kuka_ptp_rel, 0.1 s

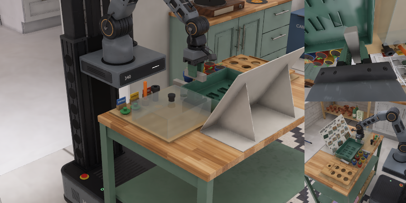R joints -4 26 102 -2 52 5, 514 6 123, -1 0 -100, 0 -100 0, 24. Torso joints 502. Camera 1665 -1309 833, -66 62 -43, 69 73 -1

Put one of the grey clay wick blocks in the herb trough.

PTP_REL {A1 -1.13, A2 3.75, A3 -4.84, A4 0.02, A5 1.10, A6 1.10}
GRIP(1.4)
